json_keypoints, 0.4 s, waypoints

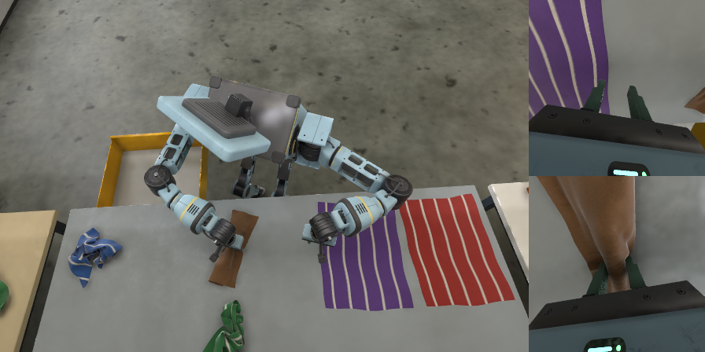R 512 51 817, 0 0 -100, 7 -100 0, 31. L 409 367 908, -1 0 -100, 9 -100 0, 40. Base. Camera 707 327 2000, -41 -20 -89, -34 94 -5
{"right": {"points": [511.5, 52.1, 936.6, 510.0, 76.8, 816.5, 513.4, 26.2, 816.8]}, "left": {"points": [410.4, 367.1, 1028.3, 411.4, 337.4, 908.3, 406.2, 397.1, 908.4]}, "base": [0.0, 0.0, 0.000]}

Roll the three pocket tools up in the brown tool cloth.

{"right": {"points": [511.8, 52.7, 951.0, 510.3, 76.8, 831.0, 513.6, 27.9, 831.1]}, "left": {"points": [410.4, 366.9, 1028.2, 411.4, 337.2, 908.2, 406.3, 396.9, 908.3]}, "base": [0.0, -0.1, 0.000]}
